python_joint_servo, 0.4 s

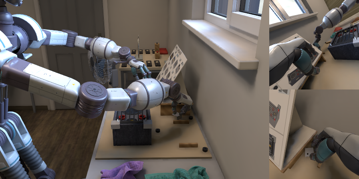R joints 76 7 -74 51 66 -44 35, 884 160 917, -14 39 -91, 97 24 -5, 20, tips 22 33 153, 33 82 155, 9 65 155. L joints 59 74 -62 99 134 -27 -65, 680 356 1034, 32 -35 -88, -58 67 -47, 58, tips 22 -18 153, 34 -97 155, 9 -97 155. Torso joints 551. Base. Camera 657 -1186 1588, -2 93 -37, 100 1 -3
right.servo_j([1.335, 0.130, -1.288, 0.893, 1.153, -0.760, 0.612])
right.gripper.move(0.020)
right.move_thumb(0.022, 0.033, 0.153)
right.move_index(0.033, 0.082, 0.155)
right.move_middle(0.009, 0.065, 0.155)
left.servo_j([1.021, 1.295, -1.082, 1.730, 2.334, -0.478, -1.137])
left.gripper.move(0.058)
left.move_thumb(0.022, -0.018, 0.153)
left.move_index(0.034, -0.097, 0.155)
left.move_middle(0.009, -0.097, 0.155)
torso.move(0.551)
base.move(0.000, 0.000, 0.000)

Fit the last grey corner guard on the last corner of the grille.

right.gripper.move(0.009)
right.move_thumb(0.022, 0.040, 0.153)
right.move_index(0.033, 0.074, 0.155)
right.move_middle(0.009, 0.065, 0.154)
left.move_thumb(0.021, -0.018, 0.153)
